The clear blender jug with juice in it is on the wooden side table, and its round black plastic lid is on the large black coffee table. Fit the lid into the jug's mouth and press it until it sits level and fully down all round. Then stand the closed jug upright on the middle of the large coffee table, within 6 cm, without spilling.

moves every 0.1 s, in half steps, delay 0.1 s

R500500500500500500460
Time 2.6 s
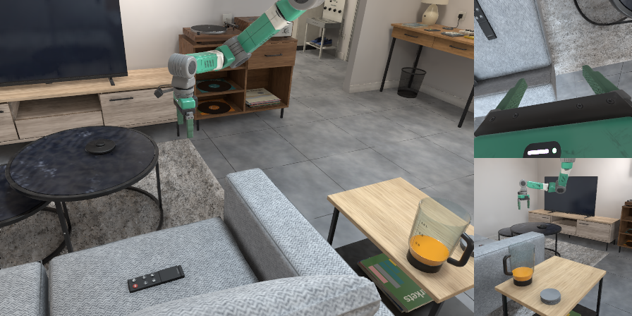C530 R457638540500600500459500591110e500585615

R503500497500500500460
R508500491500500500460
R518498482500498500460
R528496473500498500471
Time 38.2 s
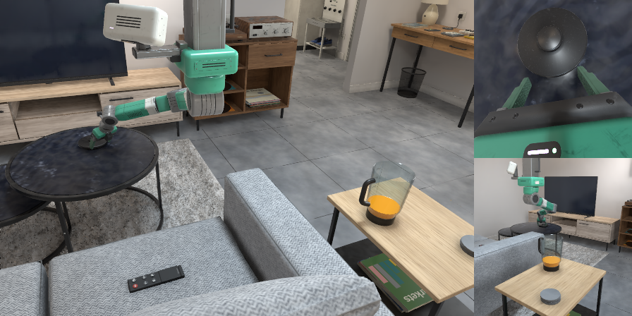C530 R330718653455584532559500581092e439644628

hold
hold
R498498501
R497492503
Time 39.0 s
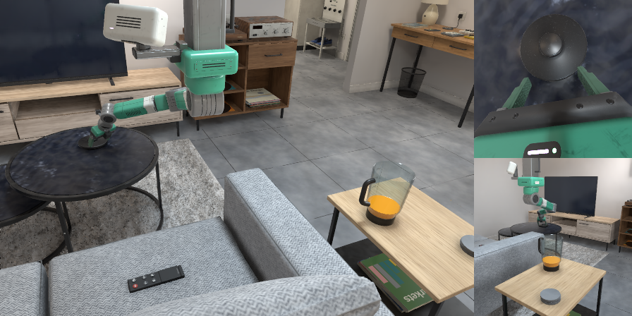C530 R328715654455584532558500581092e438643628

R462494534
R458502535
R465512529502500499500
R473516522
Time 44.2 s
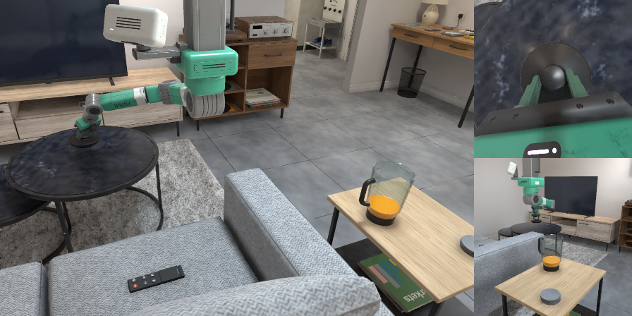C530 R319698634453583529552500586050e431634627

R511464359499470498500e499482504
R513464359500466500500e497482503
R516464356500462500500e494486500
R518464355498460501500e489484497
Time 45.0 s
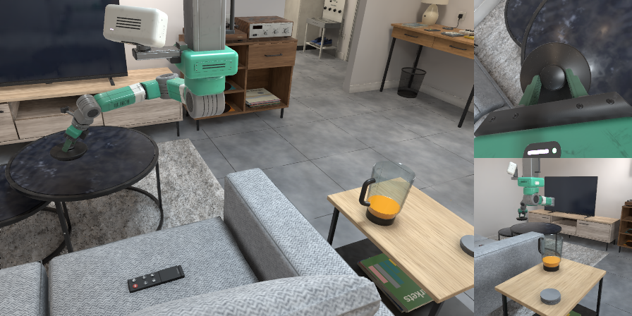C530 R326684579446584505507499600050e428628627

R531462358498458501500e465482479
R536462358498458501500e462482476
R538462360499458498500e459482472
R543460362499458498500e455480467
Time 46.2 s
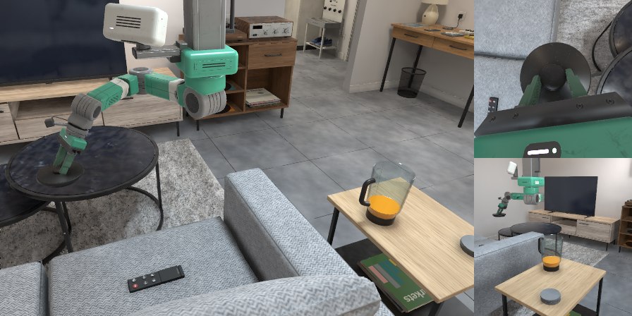C530 R359661499462584462428499570050e402615605

R600466394498460501500e460484441
R604464399498458499500
R605470405499458498500e464480433
R611470409500460500500e465478429
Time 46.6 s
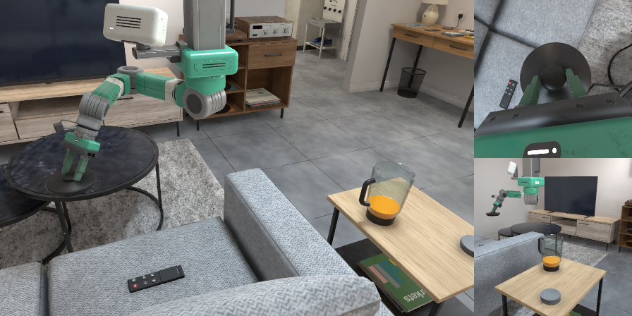C530 R376655481472584453414500550050e396612596

R614470413500460500500e466480427
R620472417499458498500e469484422
R621474423499460498500e473482414
R627476429498460499500e478482411
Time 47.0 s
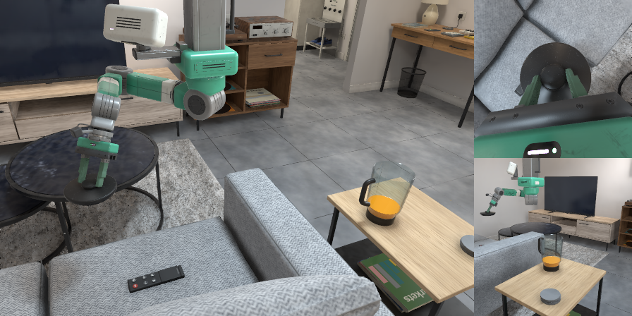C530 R399649464486584448403499525050e390608581

R631478435498460501500
R631480443500458500500
R635482450499458498500
R640484457499460498500e496484401
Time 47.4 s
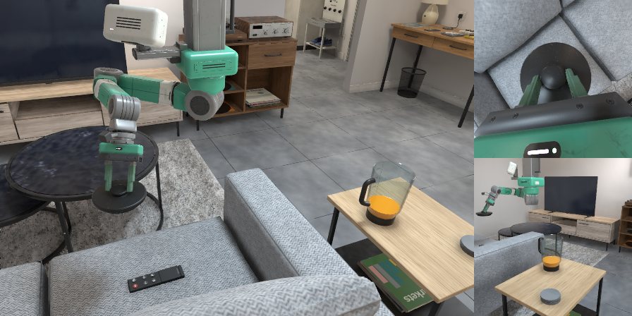C530 R425645452501584446400499497050e386605563

R642486465499460498500
R642488473500460500500
R645490483500460500500e511492397
R646492493500460500500e520488396
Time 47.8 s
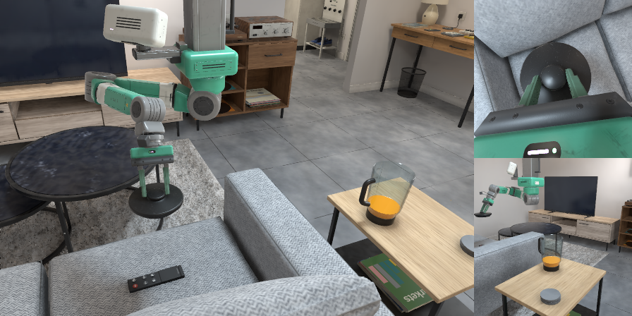C530 R453642446515584448404499471050e386602543

R646494501499458498500e529486398
R646494507499458498500e533488399
R646494514499460498500e541490396
R647494519499460498500e550490394
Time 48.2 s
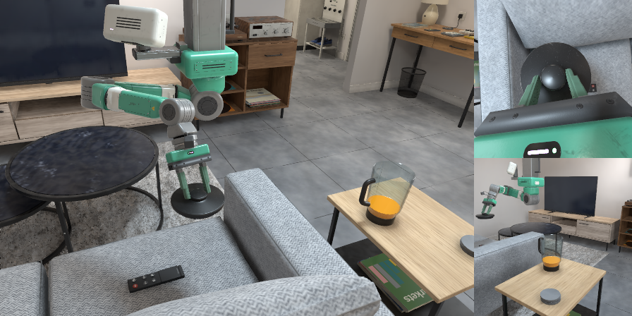C530 R482641446529584455416499445050e391599522

R644496522499460498500e559492395
R641496527500460500500e566490397
R642496531500460500500e577490398
R643496533500462500500e586488402
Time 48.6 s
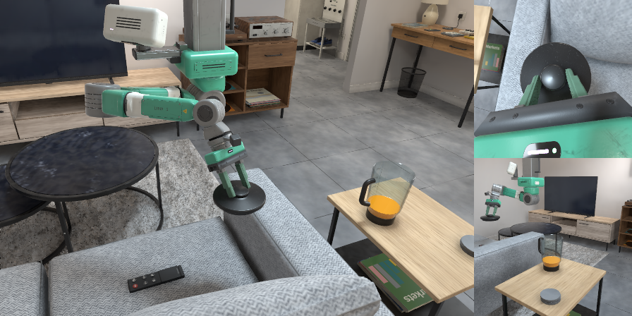C530 R510640451540584464434499425050e402597501

R640498536499466498500e594492408
R638498537499472498500e600490415
R636498539499476498500e611486422
R628498538500482500500e612484434
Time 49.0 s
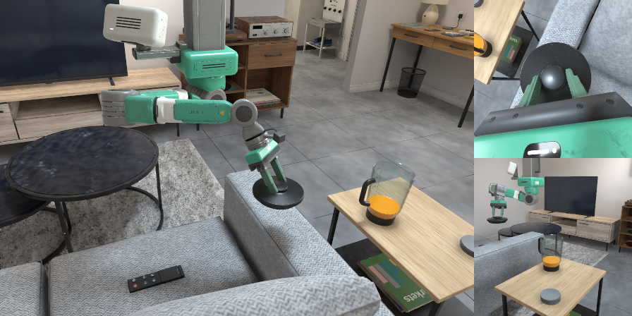C530 R538640458547584474452500412050e421594483

R614498535500488500500e605486446
R598498530499492498500e595490460
R583498526e579490471
R566500520499498498500e567490480
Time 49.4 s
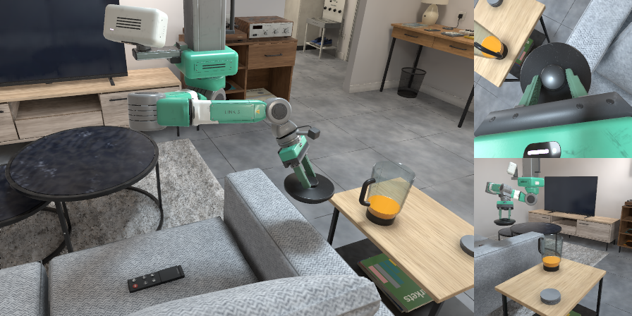C530 R560640465550584478460500408050e443591471

R551500516500498500500
R534498511
R521498506
R511500503
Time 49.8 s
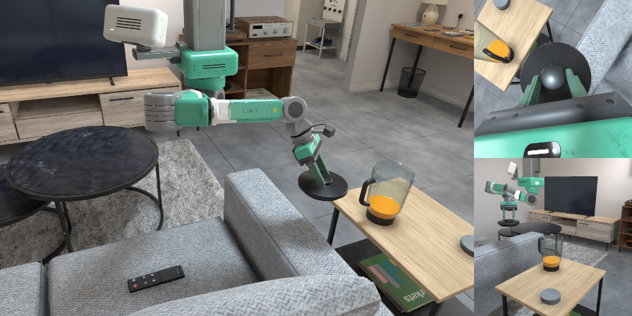C530 R570640469550584478461500408050e455590468

R504500501
hold
hold
R502500501
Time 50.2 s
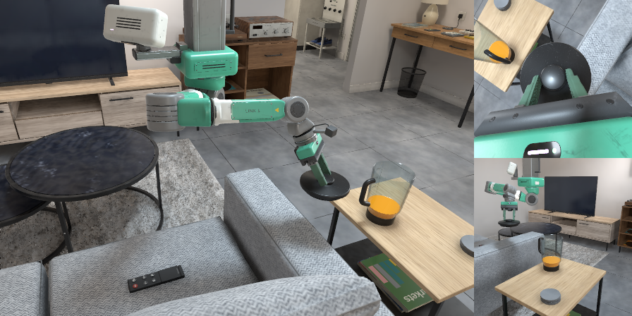C530 R570640469550584478461500408050e456590468

R510500505
R522500512
R533500520500496500500
R547498526500492500500
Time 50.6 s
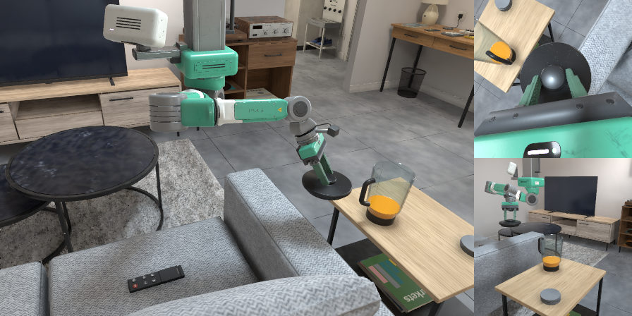C530 R573640470550584478461500408050e458590467

R558498533500486500500e556500492
R572498541500480500500e567500493
R583500549499474498500e580504495
R593498556499468498500e589512497
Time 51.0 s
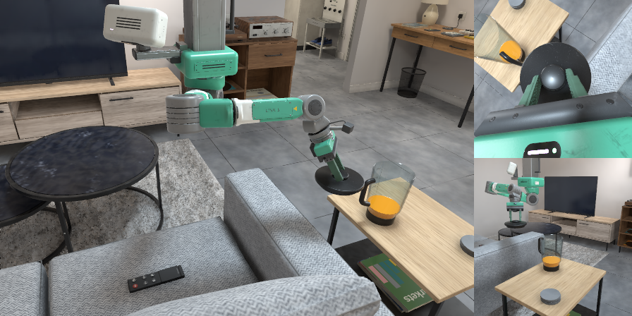C530 R587640479552584485473500404050e473590466

R599500561499466498500e596516501
R604500563500464500500e602518506
R606500563500464500500e601520512
R604500563499464498500e606524519
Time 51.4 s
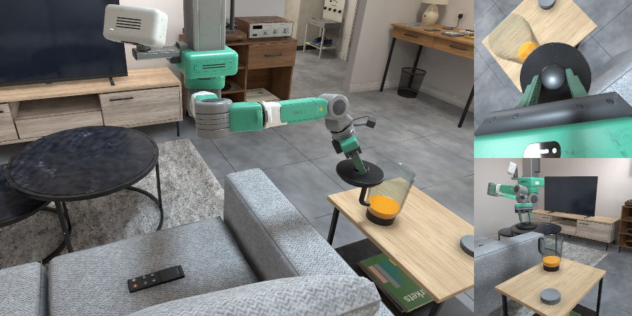C530 R605640489554584496494500400050e488593466

R604502563499464498500e601526525
R601504562499466498500e601526531
R598506559502468499500e596526537
R586510552499472498500e588524539
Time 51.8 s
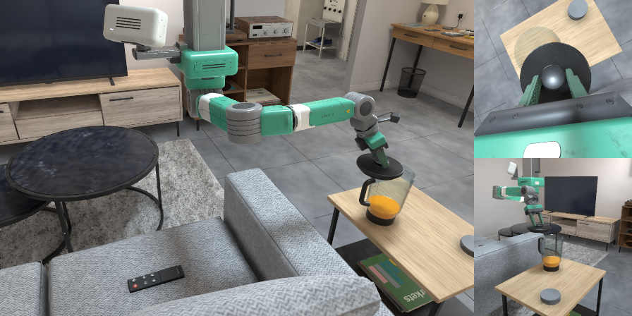C530 R627641503553584511521500402050e513599473

R576512545499480498500e576524538
R560514535499488498500e558516533
R548516528
R532516518499498498500
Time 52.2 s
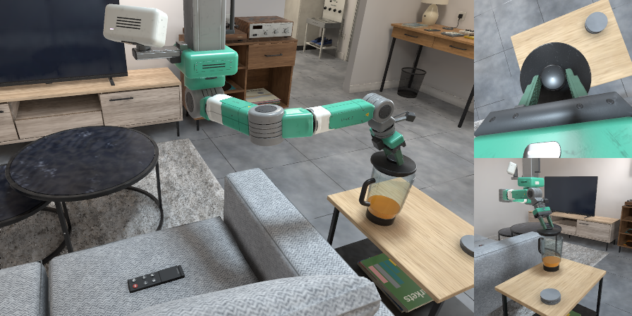C530 R640644511552584517531500405050e526602480

R520516511
R511512503
R504508501
R502504499
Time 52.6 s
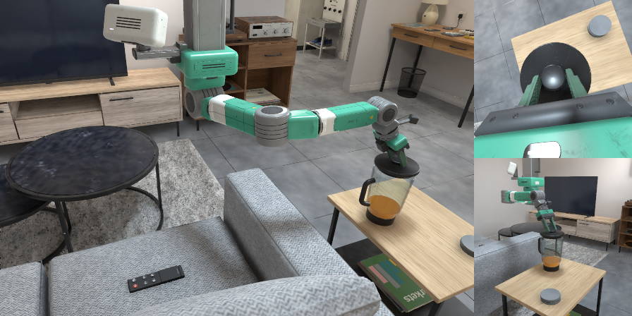C530 R643647512552584517531499405050e528604482

hold
R500500500
hold
hold
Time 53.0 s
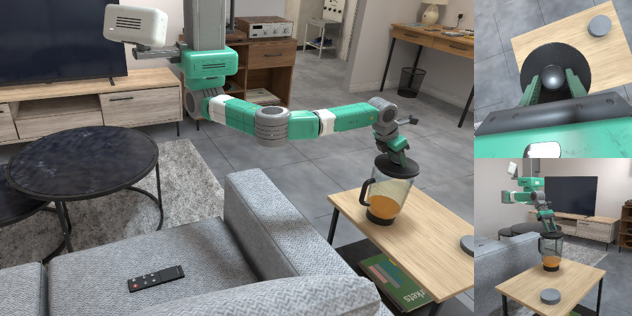C530 R643647512552584517531499405050e528604482

R500502500
R498506501
R498510499
R499512498
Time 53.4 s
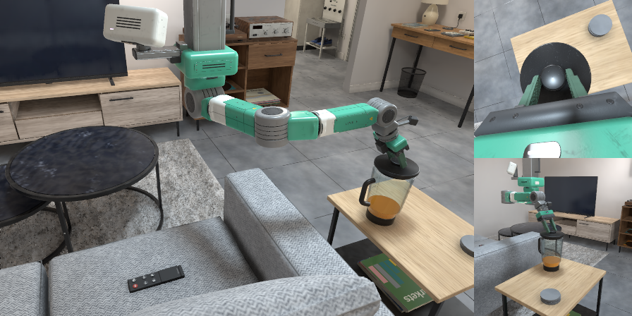C530 R643648512552584516531499405050e528604482

R500512500
R501512502
R500512500
R500512500
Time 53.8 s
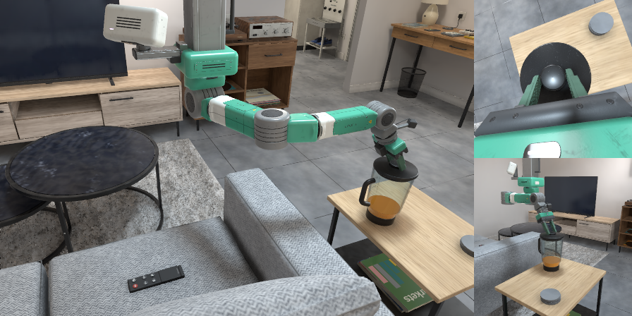C530 R643650512552584516531499405050e528606481

R500510500
R498512501
R496512501
R496516501
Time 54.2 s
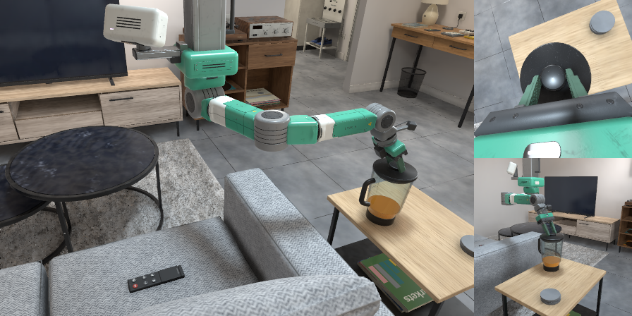C530 R643652512552584517531500405050e528607481

R496518501
hold
hold
R498510501
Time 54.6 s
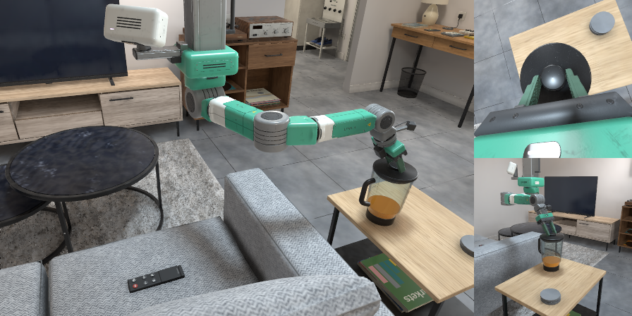C530 R643652512553583517531500405050e527607480

R498502501499500502516e506490505
R500500500
hold
hold
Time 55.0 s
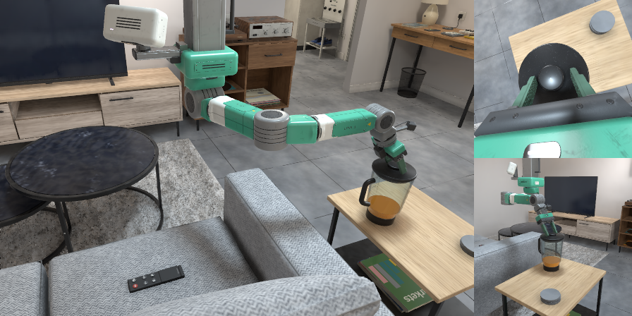C530 R643652512552584517531500405066e528606481

R500498500
R498494499
R496488499
R488480495
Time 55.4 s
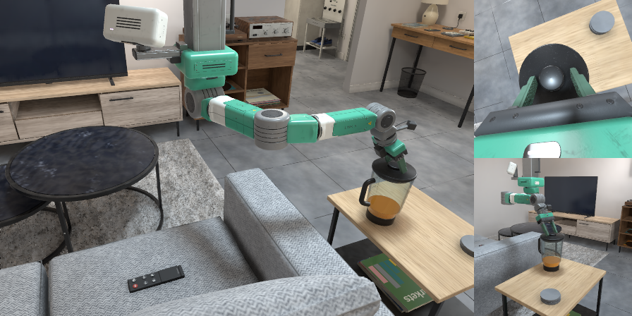C530 R642651512552584517531500405066e528606481

R477474492
R460476485
R444484481
R433494478e437490464
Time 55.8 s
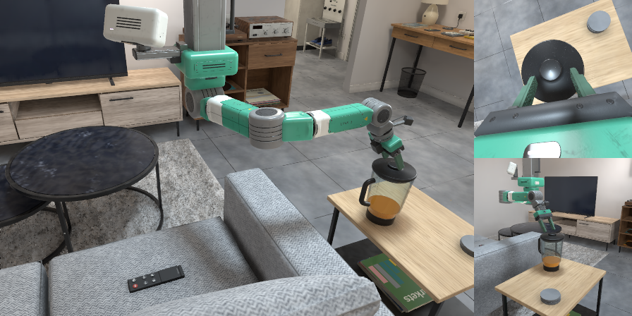C530 R637647510552584516531500405066e524604478

R429504477501498502485e434490465
R433518478e437500469
R444532481
R454546484
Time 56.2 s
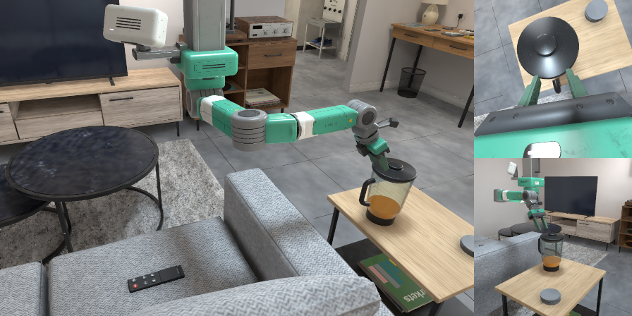C530 R624648506552584517531500405051e512603472

R463556488
R475556493
R484548494
R491534496
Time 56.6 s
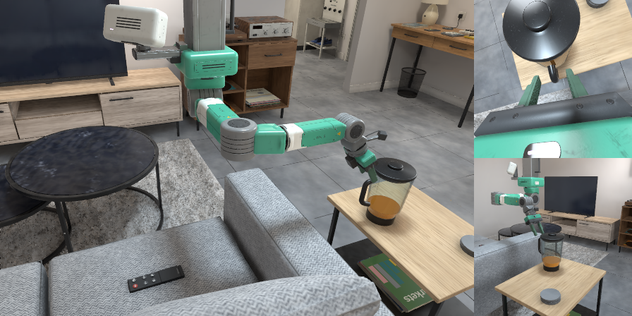C530 R617658504552584517531500405051e504608468

R495522497
hold
hold
R500500500
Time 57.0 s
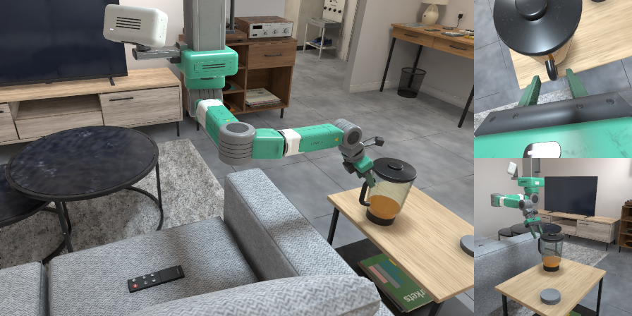C530 R616662503552584517531500405051e503611468

hold
hold
R502504501
R504508501e506496498
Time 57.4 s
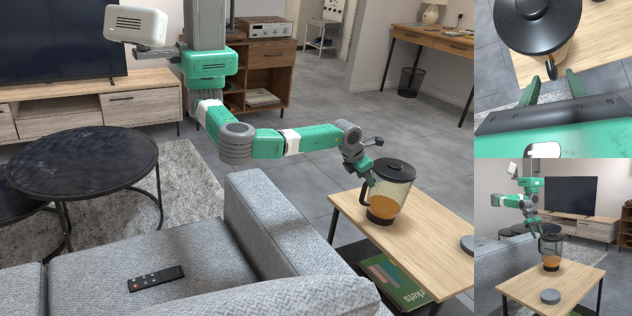C530 R616662503552584517531500405051e503612468

R509514502
R513520502
R516530506500498500500
R519536509
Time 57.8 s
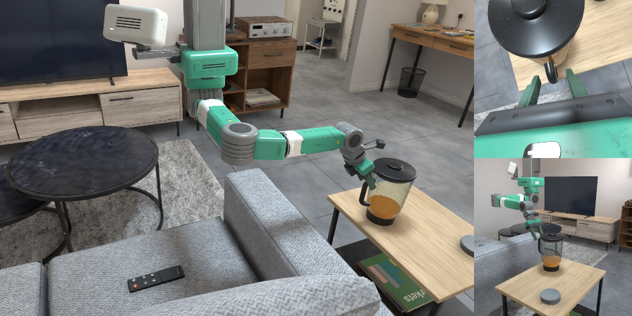C530 R618666504552584517532500405051e505612468

R523538508
R523536508
R521532506
R514526506
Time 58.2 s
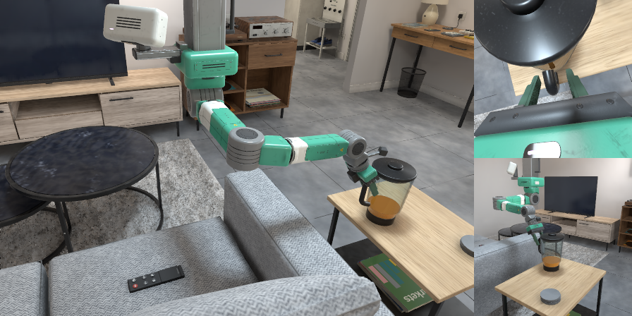C530 R623674506551584518533500405051e510618470

R511518503e514502506
R509512502
R507508502
R502508501
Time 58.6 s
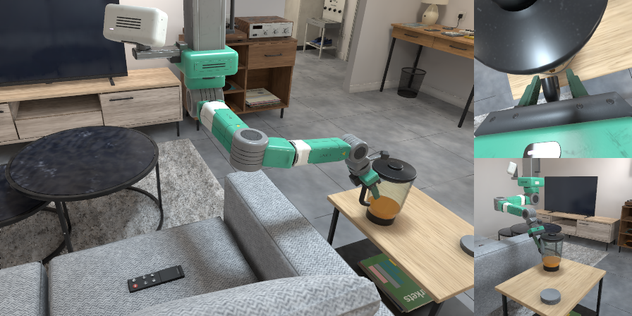C530 R625676506551584518532500405051e512618471

hold
hold
R500500500500500500460
R500500500500500500460
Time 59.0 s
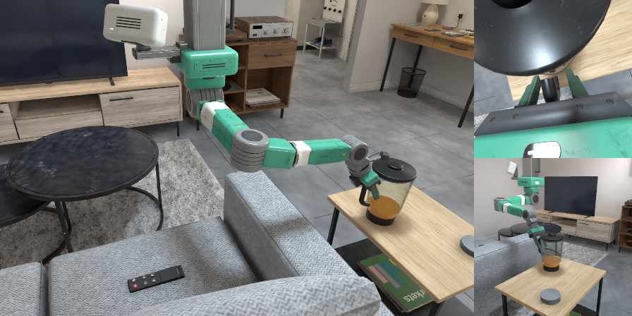C530 R625677506551584518532500405049e512619471

R500500500500500500462
hold
hold
R504498499
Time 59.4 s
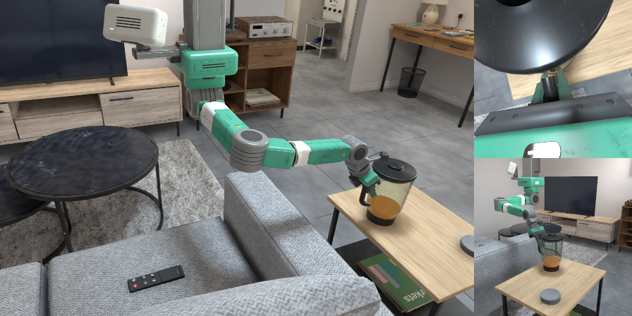C530 R625677506551584518533500405018e512619471

R504494499
R502490499
R502486499
R502480499
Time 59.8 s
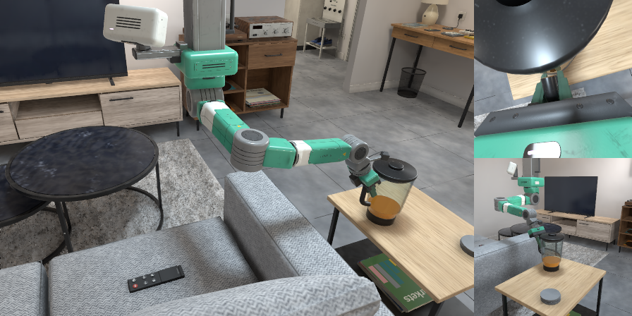C530 R625677506551584517532500405018e513618472

R502476499
R504468499
R504464499
R502456499
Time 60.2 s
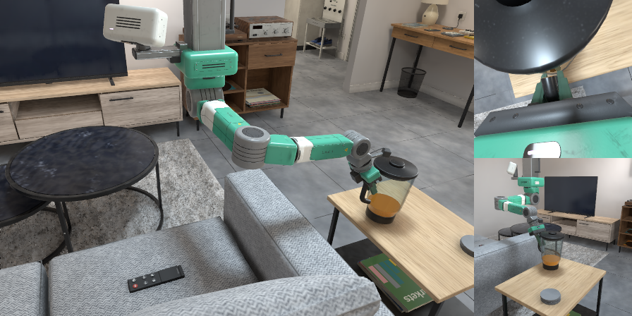C530 R625673506549586517532500405018e513616472

R504460499
R504470499
R504480499
Re490494495
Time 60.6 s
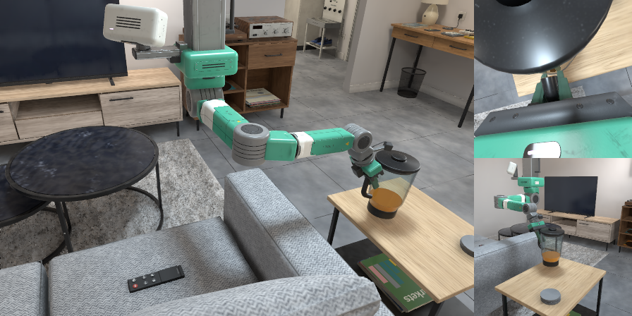C530 R625668506549585517532500405018e513614472

R502490499502500491500
hold
R502492499502500491500
hold
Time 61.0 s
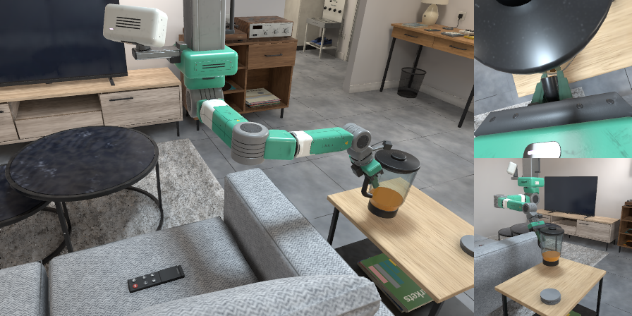C530 R624667506550585517532499405018e512613471

R504492499504500493500
hold
hold
R499490498
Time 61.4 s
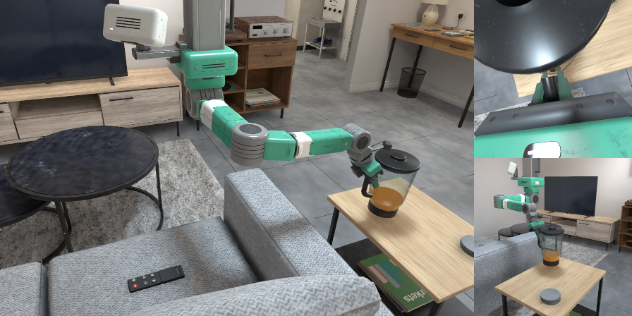C530 R624667506551584518532500405018e512613471

R493484496
R481478491502500493500
R471470486
R456464479502502493500
